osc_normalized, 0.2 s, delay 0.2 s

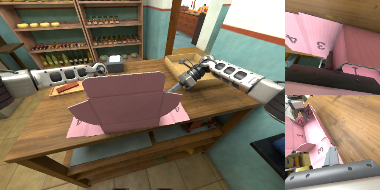R 541 -147 57, -13 72 -69, 93 -15 -33, 0. L 405 167 24, -53 -9 -84, 16 -99 0, 3. Base. Head 0 43. Camera 122 -1 426, 73 0 -68, 0 -100 0

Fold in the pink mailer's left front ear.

[-0.039, 0.143, -0.013, -0.055, 0.016, -0.050, 0.99, 0.000, 0.000, 0.000, 0.000, 0.000, 0.000, 1.00, 0.000, 0.000, 0.000, 0.000, 0.000]
